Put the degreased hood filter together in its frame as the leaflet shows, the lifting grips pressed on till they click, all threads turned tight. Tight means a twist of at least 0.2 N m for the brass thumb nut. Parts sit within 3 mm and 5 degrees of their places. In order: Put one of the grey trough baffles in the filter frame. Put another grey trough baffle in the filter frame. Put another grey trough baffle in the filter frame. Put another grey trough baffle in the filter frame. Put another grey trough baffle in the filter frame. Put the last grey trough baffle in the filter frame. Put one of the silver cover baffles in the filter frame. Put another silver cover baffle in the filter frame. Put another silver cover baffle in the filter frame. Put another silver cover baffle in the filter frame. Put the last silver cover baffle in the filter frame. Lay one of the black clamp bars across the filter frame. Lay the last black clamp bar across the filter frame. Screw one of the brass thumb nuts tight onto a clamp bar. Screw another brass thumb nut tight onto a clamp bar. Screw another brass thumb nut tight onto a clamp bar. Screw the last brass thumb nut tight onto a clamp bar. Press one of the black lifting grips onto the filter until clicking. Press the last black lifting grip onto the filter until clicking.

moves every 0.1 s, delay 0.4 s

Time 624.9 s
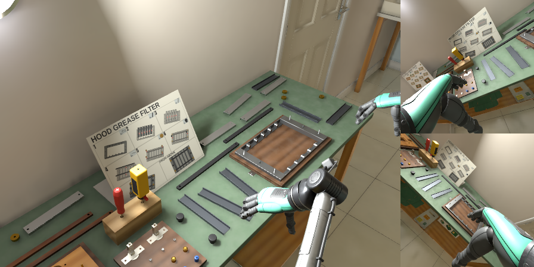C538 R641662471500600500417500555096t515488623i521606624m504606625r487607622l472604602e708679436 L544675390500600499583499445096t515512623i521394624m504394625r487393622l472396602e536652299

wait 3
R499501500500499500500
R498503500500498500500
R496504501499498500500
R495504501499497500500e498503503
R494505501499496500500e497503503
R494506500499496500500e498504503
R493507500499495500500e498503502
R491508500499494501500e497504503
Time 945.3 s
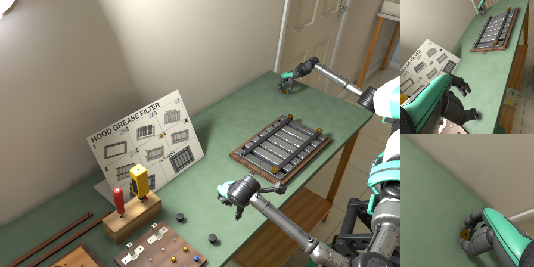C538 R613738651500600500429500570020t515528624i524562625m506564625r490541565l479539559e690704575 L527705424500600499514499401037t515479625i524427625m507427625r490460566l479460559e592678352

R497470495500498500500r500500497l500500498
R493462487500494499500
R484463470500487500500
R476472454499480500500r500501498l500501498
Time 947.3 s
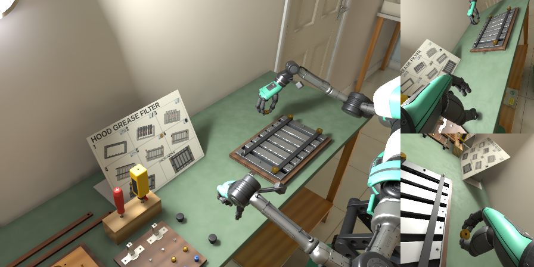C538 R574720574501600500407501463019t515529624i524562626m506564625r490543556l478542551e669707569 L527705424500600499514499401037t515479625i524427625m507427625r490460566l479460559e592678352

R470499441499475501500
R470500442500475500500
R473501448500477500500
R478503456500481501500
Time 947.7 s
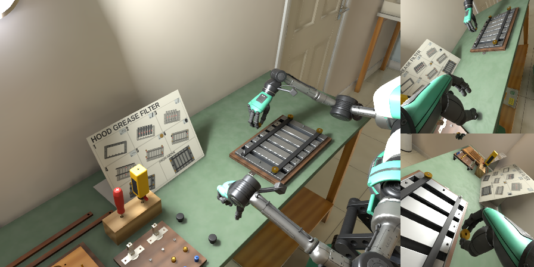C538 R562720550501600501426501432019t515529624i524562626m506564625r490543556l478542551e653706562 L527705424500600499514499401037t515479625i524427625m507427625r490460566l479460559e592678352

R486506471500488501500
R492506484500493501500
R497504495
hold
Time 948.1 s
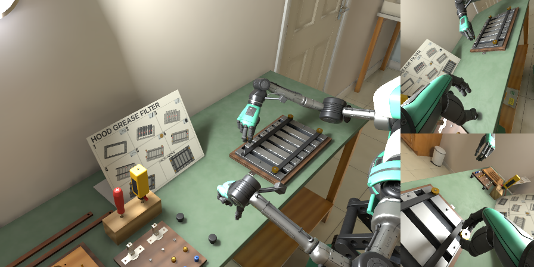C538 R550720527501600500454501411019t515529624i524562626m506564625r490543556l478542551e636700548 L527705424500600499514499401037t515479625i524427625m507427625r490460566l479460559e592678352

hold
hold
hold
R501501500
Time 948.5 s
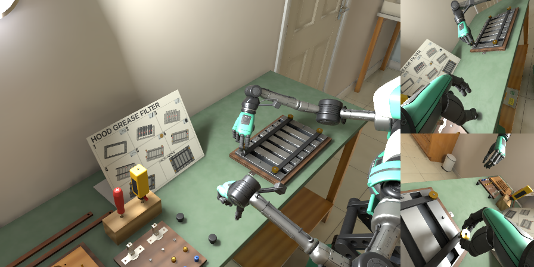C538 R546723519500600500466500406019t515529624i524562626m506564625r490543556l478542551e631697541 L527705424500600499514499401037t515479625i524427625m507427625r490460566l479460559e592678352

R501504501
R501505501
R501505501
R501505500
R500505500
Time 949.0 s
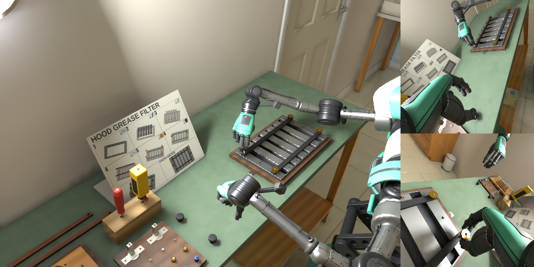C538 R546723519500600500465500406019t515529624i524562626m506564625r490543556l478542551e631698541 L527705424500600499514499401037t515479625i524427625m507427625r490460566l479460559e592678352

R500505500
R500505500
R501504500
R501503500
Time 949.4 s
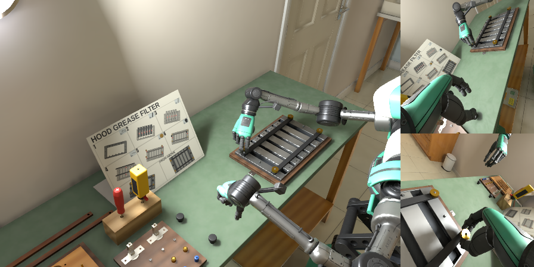C538 R546725519500600500465500406019t515529624i524562626m506564625r490543556l478542551e632699542 L527705424500600499514499401037t515479625i524427625m507427625r490460566l479460559e592678352

R501503500
R501503500
hold
hold
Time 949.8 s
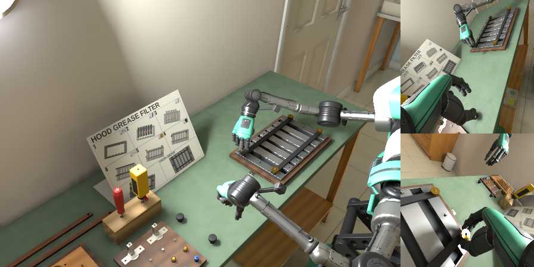C538 R546727519500600500465500406019t515529624i524562626m506564625r490543556l478542551e632700541 L527705424500600499514499401037t515479625i524427625m507427625r490460566l479460559e592678352

R499500498500500499500t501507499i500496499m500496499
R498499495t500502500i500499500m500499500
R502499489500500499500t500500499i500501500m500501500
R506499483t500500499i500502500m500503500e504506503
R505499480t501502499i500503500m500503500
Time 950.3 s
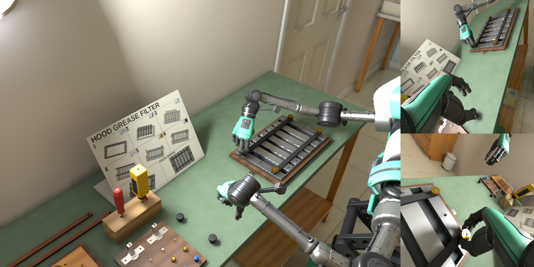C538 R546728519499600500465500406019t515529624i524562625m506564625r490543556l478542551e632700541 L527705424500600499514499401037t515479625i524427625m507427625r490460566l479460559e592678352

R500499479t502504499i500504500m500503500
R493499482t500504499i500508500m500505500r500499502l500499501
R486499487t498504499r500499504l500498504
R482499495r500497504l501497504
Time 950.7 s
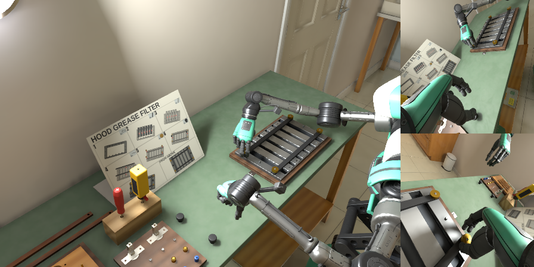C538 R548728515501600501465501406030t513520625i524563625m506565625r490543556l478542551e632701541 L527705424500600499514499401037t515479625i524427625m507427625r490460566l479460559e592678352

R482500504t494502500r500499506l501499505
R486500512t493500500r500500504e491479493
R492500517t493497500r500500504l500500503e496481500
R500500520t495494501r500500502e502489509
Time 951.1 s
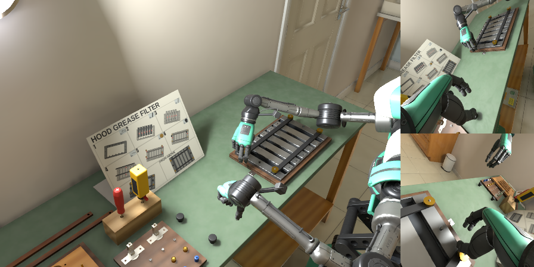C538 R545727509501600500465501406033t520523624i524570625m506570625r490541559l478540553e630700538 L527705423500600499514499401037t515479625i524427625m507427625r490460566l479460559e592678352

R507500518t497492501r500500502l500500502
R513501512t500491502
R517500505t503492501r500500501
R517500496t504496501
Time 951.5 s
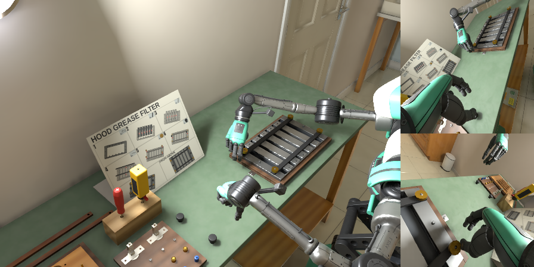C538 R540727512501600500466500406028t513528623i524571625m506570625r490540564l478539558e626692535 L527705423500600499514499401037t515479625i524427625m507427625r490460566l479460559e592678352

R514499489t505499500
R507500484t504502500
R500500483t502504500
R492500485t501506500
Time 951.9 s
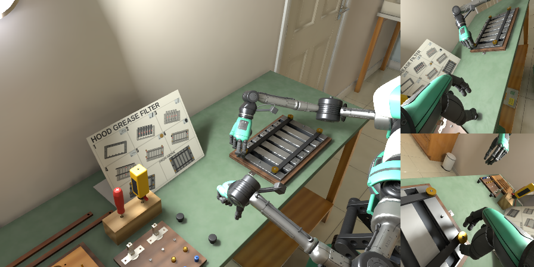C538 R545728517500600500465501406038t511518625i524571625m506570625r490540566l478539559e630695541 L527705424500600499514499401037t515479625i524427625m507427625r490460566l479460559e592678352

R487500490t499506499
R484499496t497506499
R482499504t494506499
R485500512t492502500
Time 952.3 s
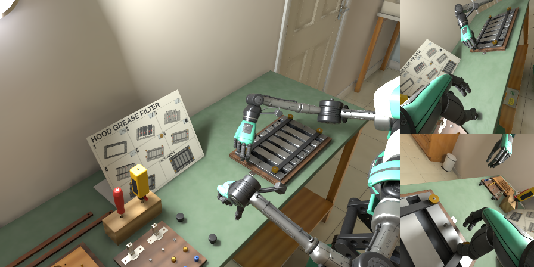C538 R547728511501600500465501406039t517517625i524571625m506570625r490540566l478539559e633699543 L527705424500600499514499401037t515479625i524427625m507427625r490460566l479460559e592678352

R492501517t492498500
R501501519t494495500
R507501518t496492501
R513501513t499490501
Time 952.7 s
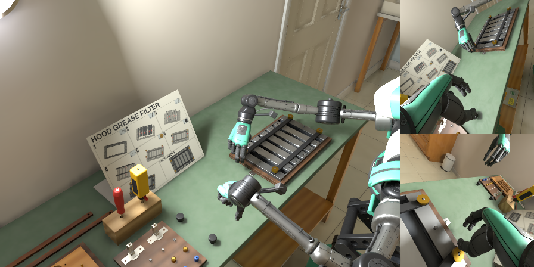C538 R541727509501600500465500406029t519527624i524571625m506570625r490540566l478539559e628694537 L527705423500600499514499401037t515479625i524427625m507427625r490460566l479460559e592678352

R517500506t502490502
R518500496t505494501
R515499489t506498501e511511513
R507500484t504501500e505505505
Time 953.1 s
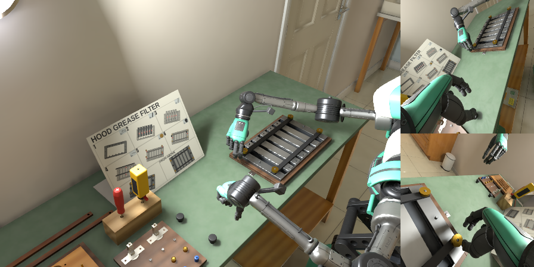C538 R541728516501600500465500406030t509526623i524571625m506570625r490540566l478539559e628692537 L527705424500600499514499401037t515479625i524427625m507427625r490460566l479460559e592678352

R500499483t503504500
R492500485t501505500
R487500489t499507499
R484500497t497506499
